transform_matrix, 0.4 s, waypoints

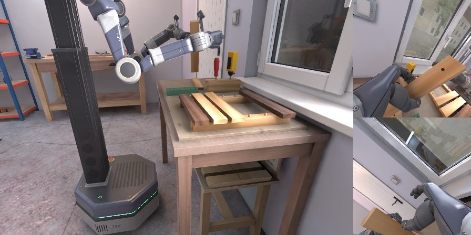R 569 -40 1079, 1 100 1, 100 -1 8, 68, tips 15 5 125, 24 88 126, 6 88 126, -10 40 66, -21 39 59. L 531 115 1038, -3 -86 -51, -99 9 -9, 43, tips 15 -16 125, 24 -74 126, 6 -74 126, -10 -42 56, -22 -42 51. Base. Camera 249 -1036 1065, 13 91 -39, 99 -15 -2
right matrix: -0.084 0.996 0.005 0.569 -0.006 -0.006 1.000 -0.040 0.996 0.084 0.006 1.079; gripper: 0.068; thumb: 0.015 0.005 0.125; index: 0.024 0.088 0.126; middle: 0.006 0.088 0.126; ring: -0.010 0.040 0.066; little: -0.021 0.039 0.059
left matrix: -0.123 -0.992 -0.032 0.531 -0.498 0.089 -0.862 0.115 0.858 -0.090 -0.505 1.038; gripper: 0.043; thumb: 0.015 -0.016 0.125; index: 0.024 -0.074 0.126; middle: 0.006 -0.074 0.126; ring: -0.010 -0.042 0.056; little: -0.022 -0.042 0.051
base: 0.000 0.000 0.000

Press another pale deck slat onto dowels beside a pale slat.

right matrix: -0.084 0.996 0.005 0.569 -0.004 -0.005 1.000 -0.040 0.996 0.084 0.005 1.079; index: 0.023 0.088 0.126
left matrix: -0.095 -0.995 -0.019 0.551 -0.219 0.040 -0.975 0.054 0.971 -0.088 -0.222 1.083; gripper: 0.028; thumb: 0.016 -0.036 0.121; index: 0.023 -0.064 0.124; middle: 0.006 -0.065 0.123; ring: -0.011 -0.042 0.056
